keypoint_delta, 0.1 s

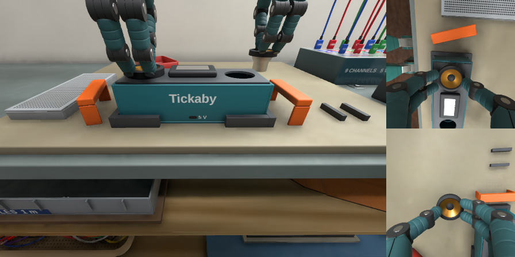R 124 24 309, 0 100 0, 1 0 -100, 28, tips 0 -22 145, 12 23 147, -12 23 147. L -59 31 206, 0 100 0, -1 0 100, 35, tips 0 26 145, 12 -27 147, -12 -27 147. Base. Head 0 33. Camera 118, 0 55 83, 100 0 0

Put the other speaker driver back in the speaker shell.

R485477477500500485500500515t500521491i500484494m500485494 L498491501502500552498500448t500530499i500475499m500476499 B500500500
